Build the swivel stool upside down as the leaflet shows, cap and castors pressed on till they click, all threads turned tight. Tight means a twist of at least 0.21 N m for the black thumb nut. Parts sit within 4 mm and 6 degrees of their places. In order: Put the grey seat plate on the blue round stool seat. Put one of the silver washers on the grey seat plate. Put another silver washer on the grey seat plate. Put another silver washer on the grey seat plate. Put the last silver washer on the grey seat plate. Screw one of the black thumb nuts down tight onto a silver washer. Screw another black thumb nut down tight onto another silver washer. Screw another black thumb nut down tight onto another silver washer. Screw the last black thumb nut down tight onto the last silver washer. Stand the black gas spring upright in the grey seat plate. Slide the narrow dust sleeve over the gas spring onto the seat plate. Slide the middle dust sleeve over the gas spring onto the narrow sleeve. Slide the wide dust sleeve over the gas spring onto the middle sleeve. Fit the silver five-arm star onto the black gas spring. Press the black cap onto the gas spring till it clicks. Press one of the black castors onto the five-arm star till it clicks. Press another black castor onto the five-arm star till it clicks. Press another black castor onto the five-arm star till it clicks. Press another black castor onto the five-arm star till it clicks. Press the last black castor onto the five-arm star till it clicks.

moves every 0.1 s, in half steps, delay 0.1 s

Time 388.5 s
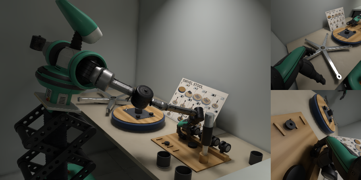C517 R581687633520595522431498572023t515526624i524565627m507563625r490540566l479539559e514615593 L409635794513588454403500474096t515512623i521394624m504394625r488393622l472396602e337576744

Rt502518495i498486496m500493497r500500497l501501497
Rr500500497l501501497
Rt501516496r500500497
Rr500500497l500500498
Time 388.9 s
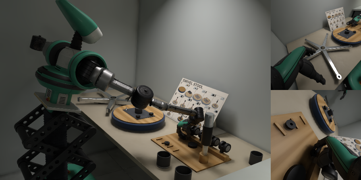C517 R581687633520595522431498572020t515529624i524565627m507562624r490540562l479540555e514615593 L409635794513588454403500474096t515512623i521394624m504394625r488393622l472396602e337576744

Rr500500497l500500498
hold
R502506496r500501498l500501498
R500490496
